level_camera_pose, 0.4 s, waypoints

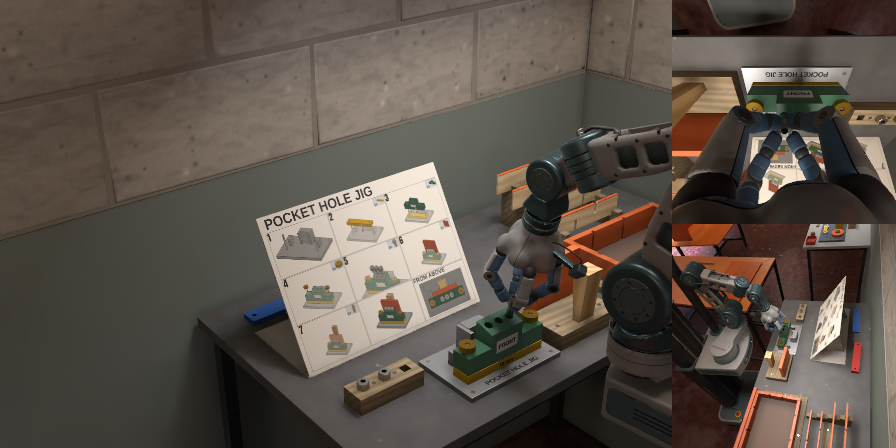R 287 782 1296, -15 97 21, -97 -18 14, 16, tips 0 -17 156, 18 0 156, 0 18 156, -17 0 156. Base. Camera 926, -2 44 90, 100 4 0
R572696574485597521403482514016t500500500i500500500m500500500r500500500 B500500500

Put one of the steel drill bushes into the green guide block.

R571702575485597521403482514001t500508496i484500492m500485493r516500492
